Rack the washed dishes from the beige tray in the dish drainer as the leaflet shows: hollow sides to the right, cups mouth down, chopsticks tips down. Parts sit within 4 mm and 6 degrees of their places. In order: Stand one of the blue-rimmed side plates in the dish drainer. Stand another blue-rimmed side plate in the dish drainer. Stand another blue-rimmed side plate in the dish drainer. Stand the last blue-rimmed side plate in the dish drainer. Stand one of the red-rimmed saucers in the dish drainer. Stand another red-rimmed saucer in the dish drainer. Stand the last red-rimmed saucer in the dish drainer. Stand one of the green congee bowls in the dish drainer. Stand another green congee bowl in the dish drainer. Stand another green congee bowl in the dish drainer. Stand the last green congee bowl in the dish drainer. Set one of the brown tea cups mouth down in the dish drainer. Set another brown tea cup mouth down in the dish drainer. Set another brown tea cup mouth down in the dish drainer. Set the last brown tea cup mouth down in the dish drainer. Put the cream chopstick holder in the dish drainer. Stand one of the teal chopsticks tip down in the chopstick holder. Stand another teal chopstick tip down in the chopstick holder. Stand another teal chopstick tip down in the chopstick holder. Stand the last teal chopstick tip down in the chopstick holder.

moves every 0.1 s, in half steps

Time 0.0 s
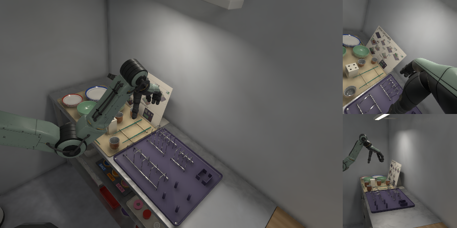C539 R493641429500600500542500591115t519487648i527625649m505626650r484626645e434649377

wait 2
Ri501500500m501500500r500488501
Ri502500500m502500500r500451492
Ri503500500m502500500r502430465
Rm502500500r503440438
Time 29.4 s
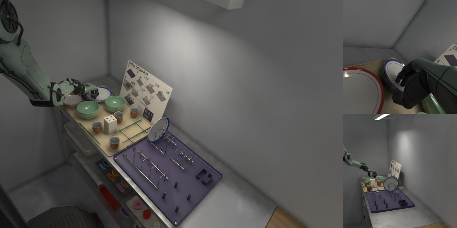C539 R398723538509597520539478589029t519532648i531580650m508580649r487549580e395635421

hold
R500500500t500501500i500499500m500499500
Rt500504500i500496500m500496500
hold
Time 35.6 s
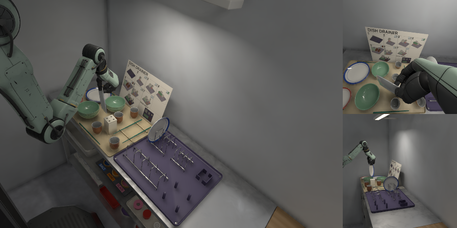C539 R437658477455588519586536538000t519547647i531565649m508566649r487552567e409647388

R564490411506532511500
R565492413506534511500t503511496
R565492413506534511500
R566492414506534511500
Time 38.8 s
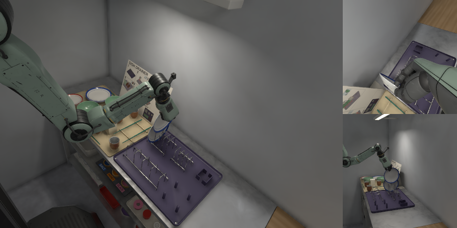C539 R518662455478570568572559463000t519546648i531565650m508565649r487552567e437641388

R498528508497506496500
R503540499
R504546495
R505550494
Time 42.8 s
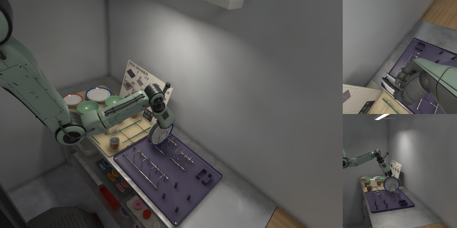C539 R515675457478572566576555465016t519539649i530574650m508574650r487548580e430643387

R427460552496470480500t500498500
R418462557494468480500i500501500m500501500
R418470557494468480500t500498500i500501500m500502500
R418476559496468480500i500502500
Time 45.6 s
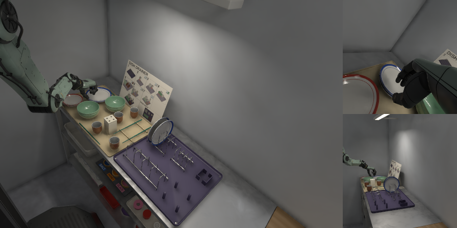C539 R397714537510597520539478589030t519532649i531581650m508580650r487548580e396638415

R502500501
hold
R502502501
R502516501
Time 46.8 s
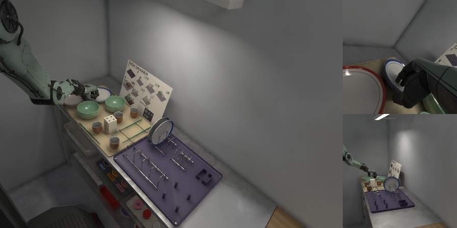C539 R398724538509597520539478589030t519532649i531581650m508580650r487548580e395634423

Rt500502500m500499500
Rt500506500i500496500m500495500
hold
Rt500505500i500496500m500495500
Rt500502500i500496500m500495500
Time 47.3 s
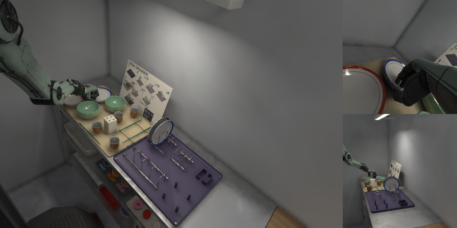C539 R398724538509597520539478589020t519536649i531577650m508575650r487548580e395634423

Rt500499500i500496500m500499500
Ri500496501m500501500
Ri500496500
Ri500495500m500501500
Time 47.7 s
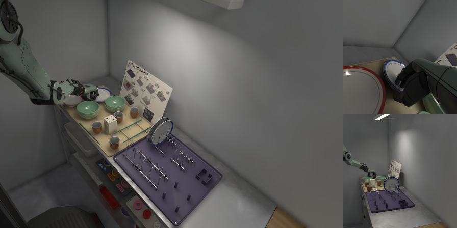C539 R398724538509597520539478589019t519535649i531572650m508575650r487548580e395634423

Rt500504499i500498499m500498499
Rt501508498i499497499m500496499r500500498
Rr500500497
Rt500507498i500497499m500497499r500500496
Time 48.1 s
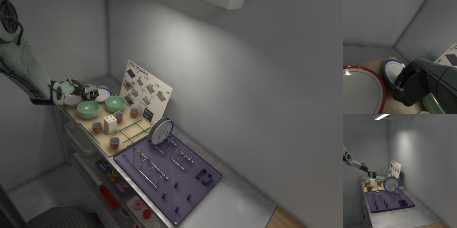C539 R398724538509597520539478589014t520538648i530570650m508573649r487548578e395634423

Ri500497499r500500497
Rt500506499r500501497
Rt500507498
Rt500508498i499497499m500498499r500501498
Rt500509498i499496499m499497499r500501498
Rt501510498
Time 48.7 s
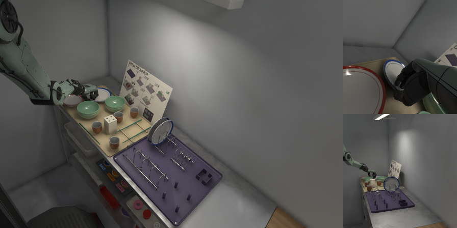C539 R398724538509597521539477589012t519539648i530569649m508571649r487550572e395634423

Rt501511497i500495499m500496499r500500498
Rt501513497m500495499r500500498
R502498501t501514496i499494498m500495498
R501498503t501515496i499493498m499494498r500501498
R501498503t501516495m499493497
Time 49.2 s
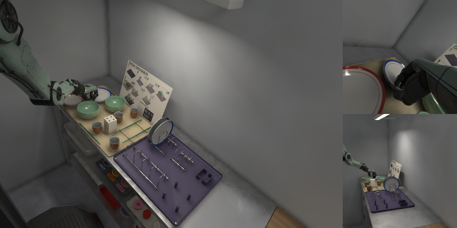C539 R398724538510597521539477589010t519540649i530568650m508570649r487550570e395634423

R501496503t501517495i499493498r500501498
R502496501t501518494
R501496503
R499498502
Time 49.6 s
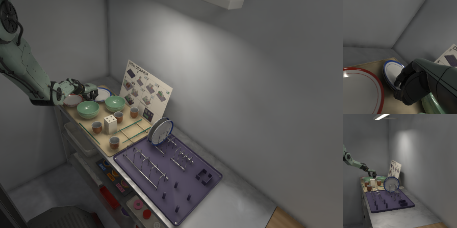C539 R398723539510597521539477589009t519540648i531567650m508569648r487551568e395634422

R499496502
R501490503
R502478501
R499466497
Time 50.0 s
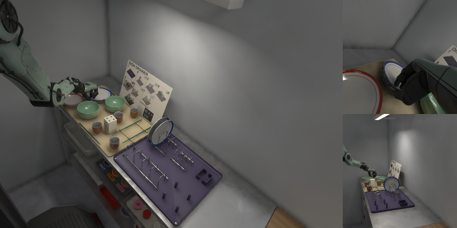C539 R398720539510597521539477589007t519542648i531567650m508569648r487551568e395635421

R498454495i499493497r500500499
R496446494i498492497
R500436500496500503500
R503432508492500503500
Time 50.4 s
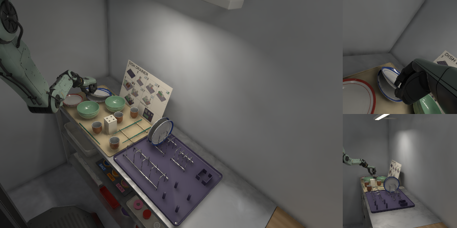C539 R398708538509598520539478589001t519546647i530567649m507567648r487551568e396638415

R508428521486500507500t501510497i499492497m500496499
R512428530481500509500
R515428538475500511500m500495498
R517432539470500512500i499492497m500494497
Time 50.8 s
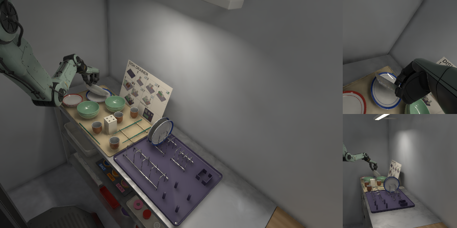C539 R400693543503600506540493591000t519548646i530565649m508568648r487551567e398633424

R513434533467500513500t501509497
R512438521466500515500
R513440501473504516500
R518444480480510515500
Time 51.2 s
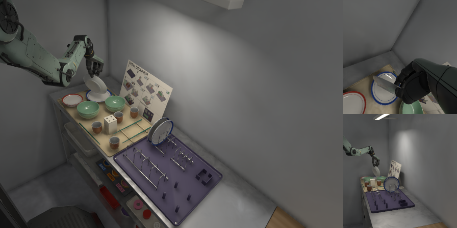C539 R402680546491598483541519589000t518547646i531564649m508568648r487551567e401621441

R523460456490516513500
R526472439498520508500
R527480427503522508500
R533478420505524509500
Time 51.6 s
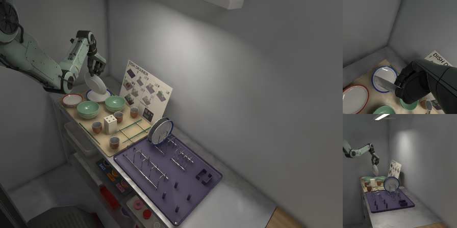C539 R407672534481597482551525582000t518547647i531564649m508567648r487551567e404628433

R538480414504528511500
R543478408503530512500
R547478405504530511500
R549478404504530511500
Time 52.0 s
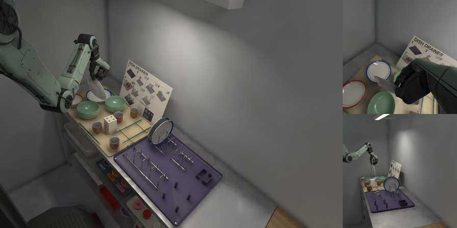C539 R416667515470595492565526571000t518547647i531564649m508567648r487551567e407638415

R552480403503530512500
R554482404505530513500
R555482404506532511500
R556482407504532511500
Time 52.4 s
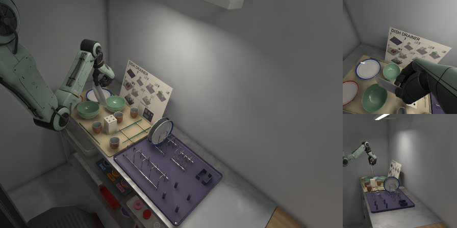C539 R427663494461592505578530555000t518547647i531564649m508567648r487551567e409644398

R557484405504530511500
R559486406504530511500t502510497m499494497
R562488410506532511500
R564488411506532511500
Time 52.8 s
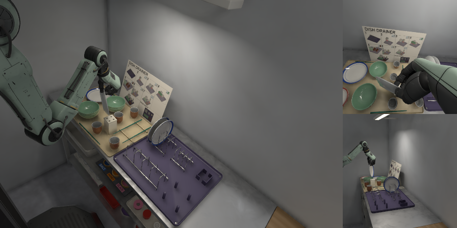C539 R440659474455587519586535537000t518547647i531565649m507566648r487551567e408647384

R565490411504532511500
R567492412506532511500
R567492412506532511500
R568492415504534511500
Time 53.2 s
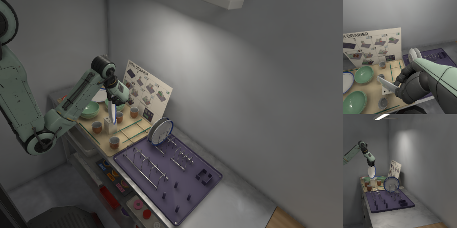C539 R454657456454582534589543518000t518547647i531565649m507566647r487551567e406648375

R572494417506534511500
R574498417506534511500
R575498420506534511500
R577500424506534511500
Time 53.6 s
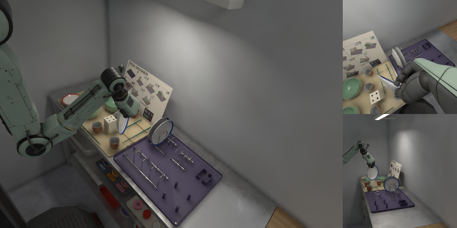C539 R470656438457575550586551499000t519546647i531565649m507565647r487551567e406648373

R579502424505536513500
R580502427505536513500
R580504432504534511500
R573506443505532509500
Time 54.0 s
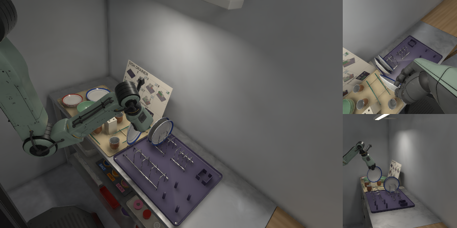C539 R488656423464568563578560480000t519546647i531565649m507565647r487551567e413648374

R565506464503526508500i498492497m500496499
R569506499500516504500
R572506529500510500500
R569506550
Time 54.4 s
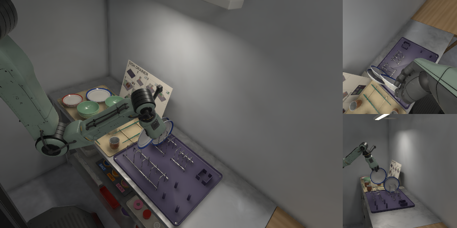C539 R503657422469566569572564471000t519546647i530565649m507565647r487551567e424646375

R564504556500502500500
R559504558t502513496
R554502558
R548502558
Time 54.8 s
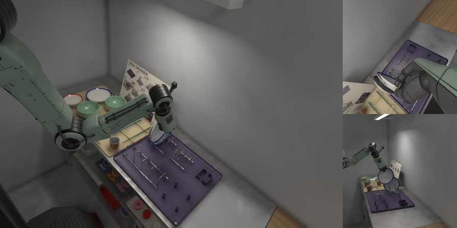C539 R517659435469565569571564471000t519546648i530565649m507565647r487551567e436642381

R543502555
R534500545
R523500531
R511500514
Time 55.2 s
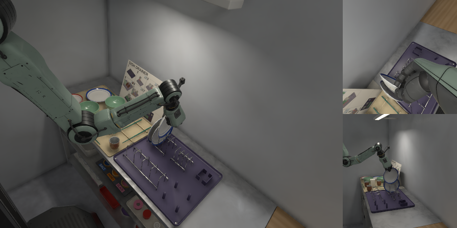C539 R524659445469566569571564471000t519546648i530565649m507565648r487551567e443638385

R503498504
hold
hold
R495504511501510498500
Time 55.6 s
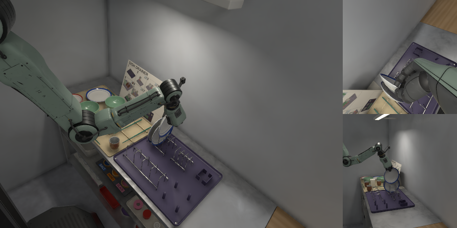C539 R525659445470566569571564471000t519546648i530565649m507565648r487551567e444638386

R493510521499518497500
R492516523498518499500
R494520517498516499500
R498532508
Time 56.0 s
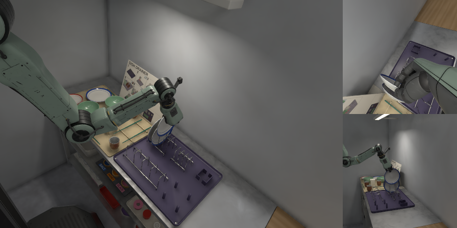C539 R524663450480567571567562461000t519546648i530565649m507565648r487551567e439640387

R502540501
R504546495
R505550494
R503552495
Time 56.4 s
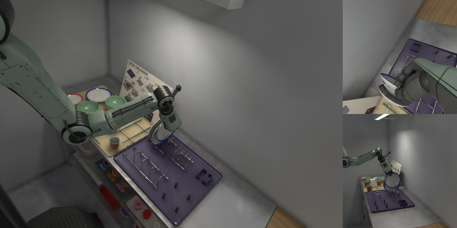C539 R525673450480567572567563460000t519546648i530565649m507565648r487551567e437641386

R499552497
R500546500501502498500
R501540498
R499532497
